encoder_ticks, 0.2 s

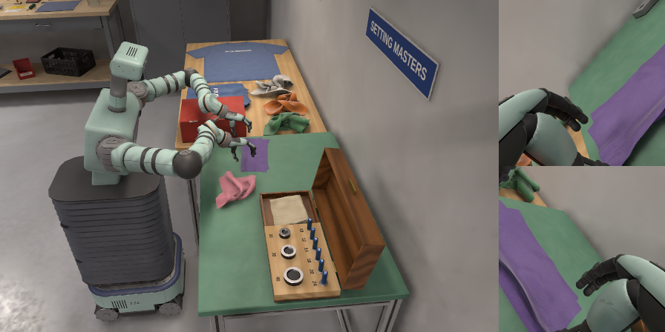R joints 104 59 -84 120 66 -84 113, 575 -84 909, 26 2 -97, 96 14 25, 54, tips 13 4 104, 18 70 105, 4 71 105. L joints 86 61 -66 122 62 -92 108, 582 117 902, 29 -3 -96, -95 8 -29, 50, tips 12 -6 105, 18 -69 105, 3 -69 105. Torso joints 143. Base. Camera 482 -1397 1847, 7 80 -60, 100 -10 -2
3236,2723,1091,3411,2799,1088,3329,54,13,4,104,18,70,105,4,71,105,3031,2743,1297,3431,2755,1003,3278,50,12,-6,105,18,-69,105,3,-69,105,143,0,0,2048

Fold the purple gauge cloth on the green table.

3249,2741,1110,3375,2853,1185,3175,51,13,7,104,18,70,105,4,71,105,3066,2761,1313,3404,2850,1013,3220,47,13,-9,105,18,-69,105,3,-69,105,143,0,0,2048
